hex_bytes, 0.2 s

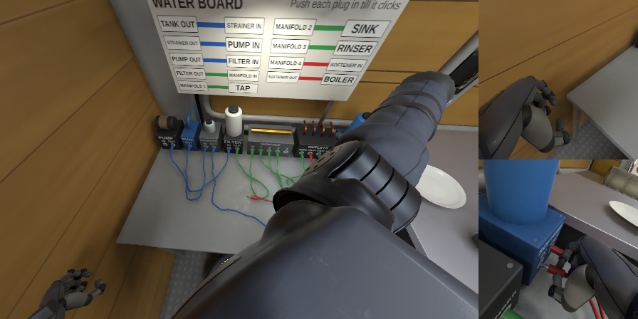R 541 668 464, 12 93 34, 99 -14 5, 2, tips 18 34 106, 20 58 108, 7 45 62, -10 43 56, -22 41 51. L -395 551 -6, 21 87 45, 90 0 -43, 14, tips 17 -27 106, 17 -67 108, 7 -43 75, -10 -40 66, -22 -39 59. Base. Head -43 54. Camera 703, 0 81 58, 100 0 0

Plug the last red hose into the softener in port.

7C57EC7E17F77FE81CFFF800800800800800800800800800800800800800800800800800800800800800DB4800800800800800800800800800800800800800800800800800800800800
